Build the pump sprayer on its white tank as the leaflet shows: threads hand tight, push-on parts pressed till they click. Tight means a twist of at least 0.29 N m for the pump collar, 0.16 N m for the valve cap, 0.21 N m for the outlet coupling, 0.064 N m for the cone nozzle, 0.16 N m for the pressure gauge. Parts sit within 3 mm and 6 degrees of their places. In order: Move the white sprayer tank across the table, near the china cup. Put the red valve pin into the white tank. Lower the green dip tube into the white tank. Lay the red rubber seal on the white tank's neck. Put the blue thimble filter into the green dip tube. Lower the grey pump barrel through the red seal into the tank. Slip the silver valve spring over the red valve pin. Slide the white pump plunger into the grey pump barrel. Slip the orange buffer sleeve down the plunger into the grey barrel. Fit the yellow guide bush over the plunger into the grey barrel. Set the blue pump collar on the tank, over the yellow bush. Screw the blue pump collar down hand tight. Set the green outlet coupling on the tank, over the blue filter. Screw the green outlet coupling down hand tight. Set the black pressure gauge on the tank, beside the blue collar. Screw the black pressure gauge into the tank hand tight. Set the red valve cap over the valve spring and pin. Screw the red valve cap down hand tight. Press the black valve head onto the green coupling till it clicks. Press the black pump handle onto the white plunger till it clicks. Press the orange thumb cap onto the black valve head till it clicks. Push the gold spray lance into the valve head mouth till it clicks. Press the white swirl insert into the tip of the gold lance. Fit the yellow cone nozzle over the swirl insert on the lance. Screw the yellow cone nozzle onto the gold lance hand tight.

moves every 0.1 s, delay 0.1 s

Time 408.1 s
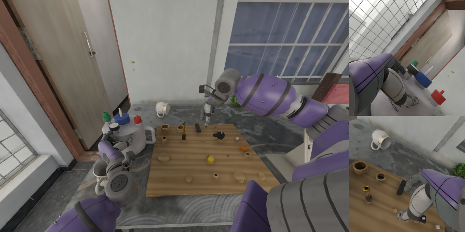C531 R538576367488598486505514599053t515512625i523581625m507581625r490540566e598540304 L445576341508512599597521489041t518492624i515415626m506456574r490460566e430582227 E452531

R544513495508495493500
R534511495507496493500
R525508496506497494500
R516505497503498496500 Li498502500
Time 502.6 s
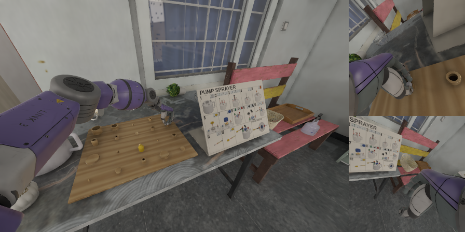C532 R609532284500600500542500591036t514521624i523572625m507572625r490540566e616517196 L488599393500600500427500432007t515466624i524442625m506445625r490460564e438528315 E525532

Lt501496499i500502500r500500497
L501498500t501495498i499503499m499505497r500500497
L500494500t500494498m499506497
L500488500t500496499m499505498r500499497
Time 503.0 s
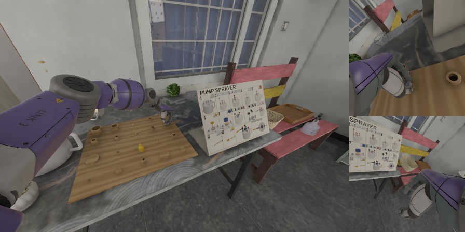C532 R609532284500600500542500591036t514521624i523572625m507572625r490540566e616517196 L488598393500600500427500432005t515465623i523442625m506447624r490460560e437527315 E525532

L500483500t500495499i500504499m500503499
L500486499m500501500r500499497
L500493500t500494499r500499498
hold
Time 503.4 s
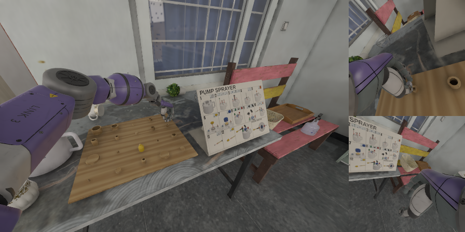C532 R609532284500600500542500591036t514521624i523572625m507572625r490540566e616517196 L488593393500600500427500432004t515464624i524443625m506449624r490458557e437524315 E525532

Lt501494498i499505498m500501500r500499499
hold
hold
hold
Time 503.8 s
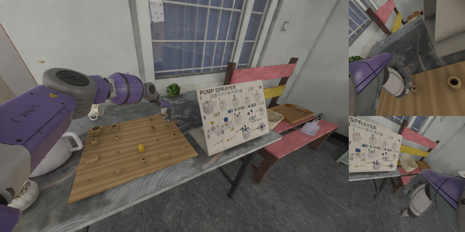C532 R609532284500600500542500591036t514521624i523572625m507572625r490540566e616517196 L488593393500600500427500432003t515464624i524443625m506449624r490457556e437524315 E525532

hold
L500500500500499500500
hold
L500500500500501500500i498506499
hold
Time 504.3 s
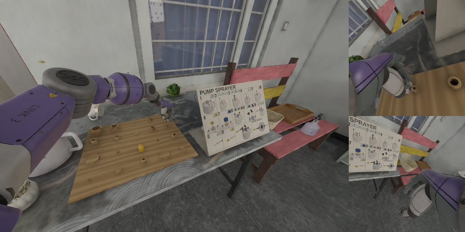C532 R609532284500600500542500591036t514521624i523572625m507572625r490540566e616517196 L488593393500600500427500431003t515464624i524443625m506449624r490457556e437524315 E525532

L500500500500500500500
hold
hold
hold
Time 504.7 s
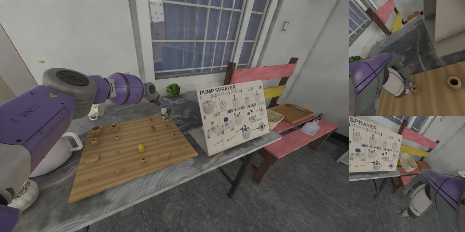C532 R609532284500600500542500591036t514521624i523572625m507572625r490540566e616517196 L488593393500600500427500432003t515464624i523443626m506449624r490457556e437524315 E525532

hold
hold
L500500500500499500500
L500500500500500500500
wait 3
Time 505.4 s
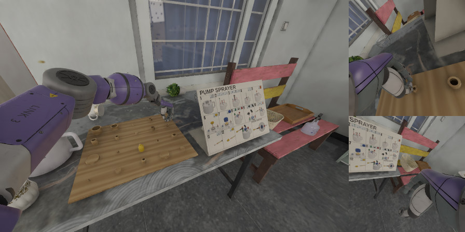C532 R609532284500600500542500591036t514521624i523572625m507572625r490540566e616517196 L488593393500600500427500432003t515464624i523443626m506449624r490457556e437524315 E525532

hold
L500495500t501493498i499507497m501500500
L500488500
L500482500
L499478500
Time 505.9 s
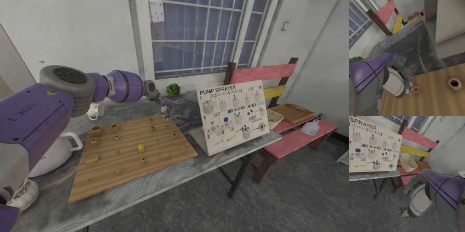C532 R609532284500600500542500591036t514521624i523572625m507572625r490540566e616517196 L488588393500600500427500432003t515464624i524443625m507449625r490457556e436522314 E525532

L500473500
L500471500
L500475500
L500483500
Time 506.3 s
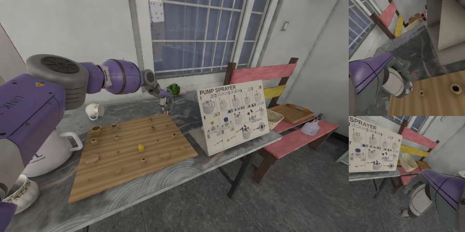C532 R609532284500600500542500591036t514521624i523572625m507572625r490540566e616517196 L488577393500600500427500432003t515464624i524443625m507449625r490457556e435516313 E525532

L501492500
hold
L500500500
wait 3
B500501502
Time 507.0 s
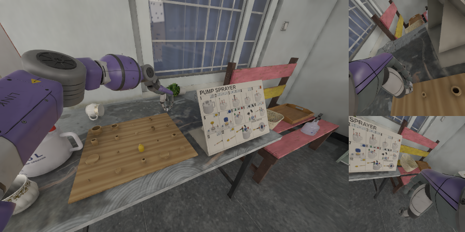C532 R609532284500600500542500591036t514521624i523572625m507572625r490540566e616517196 L488575393500600500427500432003t515464624i524443625m507449625r490457556e436515313 E525532

B500505509
B499510518
B498514527
B498519536
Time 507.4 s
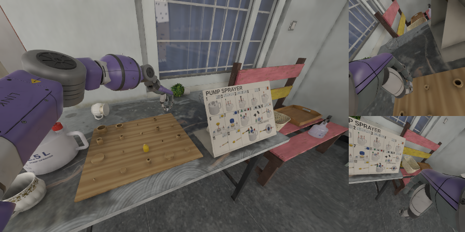C532 R609532284500600500542500591036t514521624i523572625m507572625r490540566e616517194 L488575393500600500427500432003t515464624i524443625m507449625r490457556e437515313 E525532

B497523545
B496526551
B496529558
Lt502493499m500500501 B496532562
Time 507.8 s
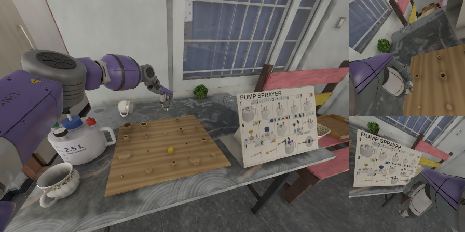C532 R609532284500600500542500591036t514521624i523572625m507572625r490540566e616517196 L488575393500600500427500432003t515464624i524443625m507449625r490457556e435515313 E525532

B495533565
B495535568
B495536570
B494536571
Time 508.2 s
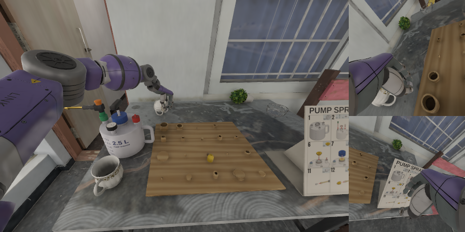C532 R609532284500600500542501591036t514521624i523572625m507572625r490540566e617517192 L488575393500600500427500432004t515465624i524443625m507449625r490457556e440515314 E525532

B494536571
B495535569
B496532564
B496530559
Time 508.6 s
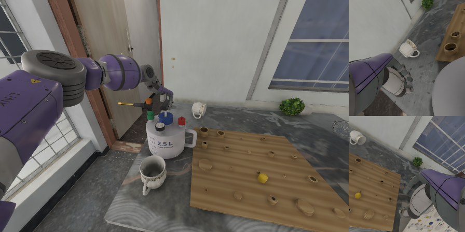C532 R609532284500600499542501591036t514521624i523572625m507572625r490540566e618517192 L488575393500600500427500432004t515465624i524443625m507449625r490457556e440515314 E525532

B496528554
B497523545
B497519538
B498515530
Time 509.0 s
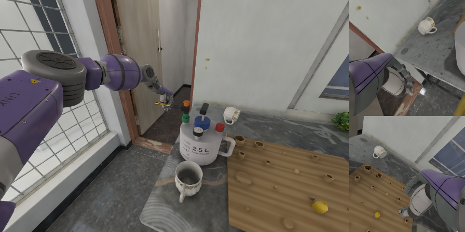C532 R609532284500600499542501591036t514521624i523572625m507572625r490540566e616517196 L488575393500600500427500432004t515465624i524443625m507449625r490457556e436515313 E525532

B499511522
B500506512
hold
hold
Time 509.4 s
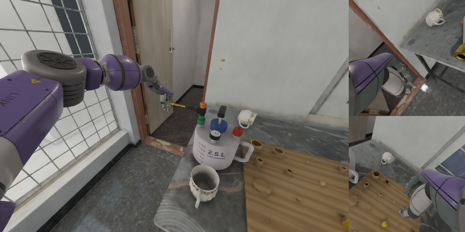C532 R609532284500600500542500591036t514521624i523572625m507572625r490540566e616517196 L488575393500600500427500432004t515465624i524443625m507449625r490457556e436515313 E525532

hold
hold
hold
hold
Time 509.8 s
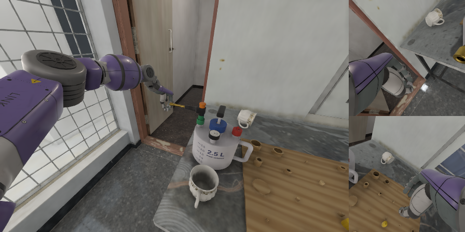C532 R609532284500600500542500591036t514521624i523572625m507572625r490540566e616517196 L488575393500600500427500432004t515465624i524443625m507449625r490457556e436515313 E525532

hold
R495500504t501495500i500505500m500505500 L500499499499500498500
R489501509t501493500i500507500m500507500 L499498498498500496500
R481502515 L497497498497501493500
R476503520 L497497496496501490500
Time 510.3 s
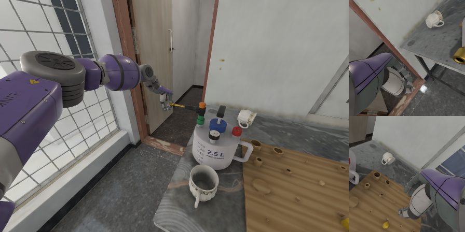C532 R607533286500600500542500591044t515518624i523577625m507576625r490540566e616516198 L488574392503600498427501432004t515465624i524443625m507449625r490457556e434516313 E525532

R468503526 L497495495494501486500
R461504531500501500500e492487537 L497494493493501484500
R459504533e489486539 L496495493493501483500t502492497
R458504534e486489542 L496494493493501482500
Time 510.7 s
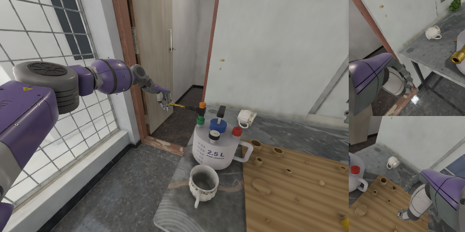C532 R591534299500600499543501590049t515515624i523579625m507579625r490540566e612511216 L488572389525596489427512432004t516465624i524443625m507449625r490457556e427522312 E525532

R458505533e484490540 L496495493493501483500t502491497m500501499
R459504533 L497495493493502483500i498508497
R458504534 L497495493493502483500
R458505534501501500500 L497496493492501483500t502491497
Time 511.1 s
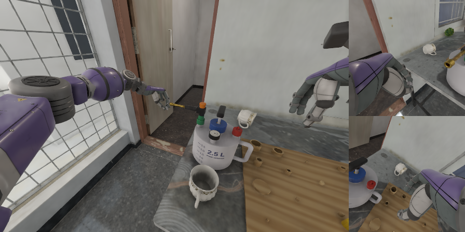C532 R575536312500600499543501590050t515515624i523579625m507579625r490540566e606508230 L487569386547586480430522432003t516464624i524443625m507449625r490457556e424527312 E525532

R458504534 L497495493492501482500t502492497
R458504533e468495537 L497495492493502482500i498507497
R458505533e464493535 L497495492493502483500t502492498
R458504534 L498496493492501483500t502491497
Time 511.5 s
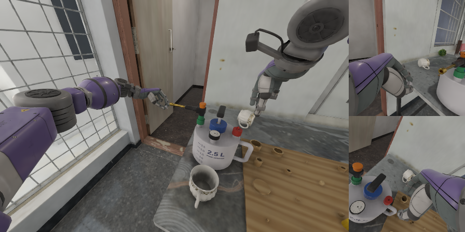C532 R556538326500600499544501590050t515515624i523579625m507579625r490540566e593506247 L487566382567569470436533431003t516464624i524443625m507449625r490457556e422534311 E525532

R459504534 L498496493492501483500t501492498i499507498m500500501
R459504533501501500500 L498496492493502482500
R461504530 L498496492493501482500
R466503527e459501519 L499497492492501483500m500501499
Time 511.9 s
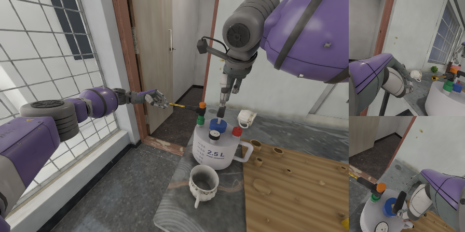C532 R538540341500600499544501590050t515515624i523579625m507579625r490540566e575505262 L486563379581545462444541428003t516464624i524443625m507449626r490457556e422541310 E525532

R475502520e468501513 L498496492492502483500
R485501513e478501509 L499496492493502483500
R493501507 L500496492493501482500
L500497492493501483500t501491497i498508497
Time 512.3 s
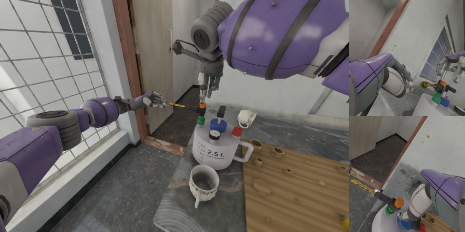C532 R526541351500600500545500589050t515515624i523579625m507579625r490540566e559506269 L486560375589515457455546424003t516464624i524443625m507449625r490457556e421550308 E525532

R500500500500500500500 L500497492493502484500t501492497i498507497
L500497493494502486500t501493498m499500500
L499498495496501490500i498507498
L499498497497500493500
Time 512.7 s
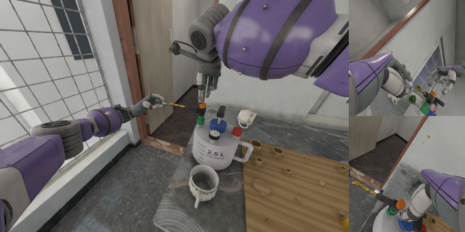C532 R525541351500600500545500589050t515515624i523579625m507579625r490540566e559506269 L485558372589492455464548420003t516464624i524443625m506449625r490457556e422554307 E525532

hold
hold
hold
R500506499t500506500i500495500m500495500 L503500498500499500500
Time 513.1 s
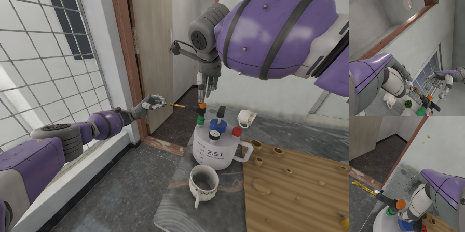C532 R526541351500600500545500589050t515515624i523579625m507579625r490540566e559506269 L485557371588485455467548419003t515464624i523443626m506449625r490457556e421556306 E525532

R500512499500499500500 L505500496501498501500
R500516499i500495500m500495500 L504499496501497501500
R500518499i500499500m500498500 L504499496500496501500
R500517500t500513498i500494499m499494498r500500498 L504499495500496502500
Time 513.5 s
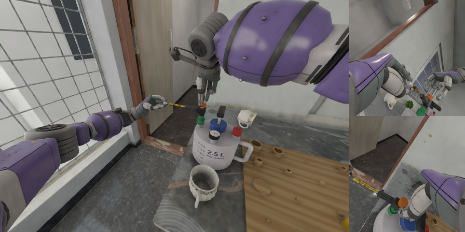C532 R525546351500600500544500590039t515520624i523574625m507574625r490540566e561509269 L487557370590487458469548418003t515464624i523443626m506449625r490457556e416555304 E525532

R500514500t500501500i500499500m500499500r500500501 L504500495501497502500
R500511500t500510498i500494499m500494498r500500499
R500509500t500494501i500501501m500502501r500500501 L501500500
R500505500
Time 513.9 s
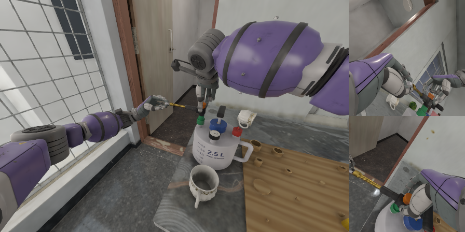C532 R525552351500600500544500590030t515526623i523571625m506570625r490540566e562512269 L488557368591489461471548417003t515464624i523443626m506449625r490457556e414555303 E525532

hold
hold
hold
Rt500506500i500494500m500494500
Rt500512500i500488500m500489500
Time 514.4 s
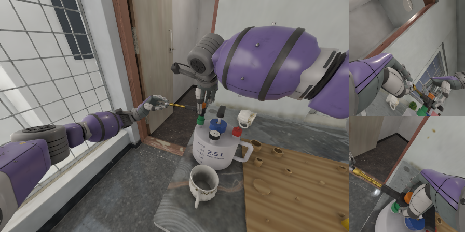C532 R525553351500600500544500590036t515521624i523572626m506572625r490540566e562512269 L488557368591489461471548417003t515464624i523443626m506449625r490457556e414555303 E525532

Rt500505499i500497499m500498499
Rt501516495i499492497m500493497r500500498
Rt503527489i498487495m499488494r500500497
Rt504533486i498483495m499484494
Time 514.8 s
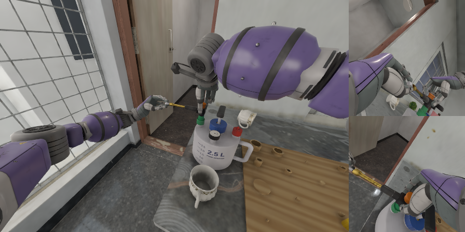C532 R525553351500600500544500590020t515530623i523565625m506565624r490540565e562512269 L488557369591489461471548417003t515464624i523443626m506449625r490457556e414555303 E525532

Ri498483494r500500497
Rr500500497
hold
R500500500500499500500t503532486r500500497
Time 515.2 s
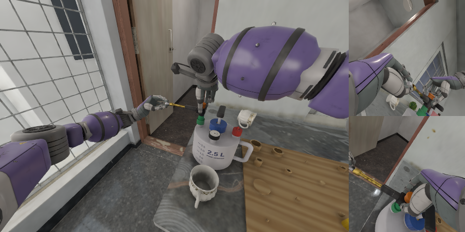C532 R525553351500600500544500590018t515531623i524564625m506564624r490540561e562512269 L488557369591489461471548417003t515464624i523443626m506449625r490457556e414555303 E525532

hold
R500500500500500500500
Rr500501498
Lt500493498m501500500
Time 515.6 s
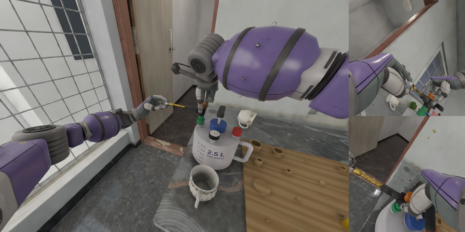C532 R525553351500600500543500590018t515531623i524564625m506564624r490540558e563512269 L488557369591489461471548417003t515464624i523443626m506449625r490457556e414555303 E525532

hold
Rr500501499
hold
L501499500
L503499499500499501500
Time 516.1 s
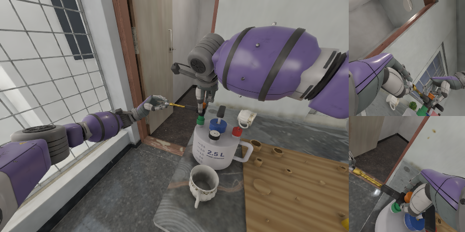C532 R525553351500600500543500590018t515531623i524564625m506564624r490542556e563512269 L488557369591489461471548417003t515464624i523443626m506449625r490457556e414555303 E525532

L505499498
L505499497
L504499498
L502500499
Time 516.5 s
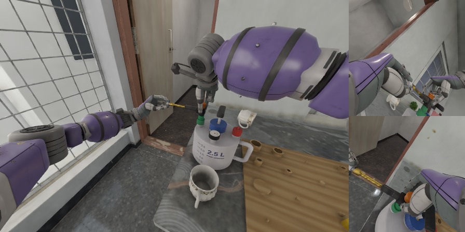C532 R525553351500600500543500590018t515531623i524564625m506564624r490542556e563512269 L490556368592489462471548417003t515464624i523443626m506449625r490457556e413554303 E525532

L501500500
hold
hold
Rm500485493r500501499 L501500499
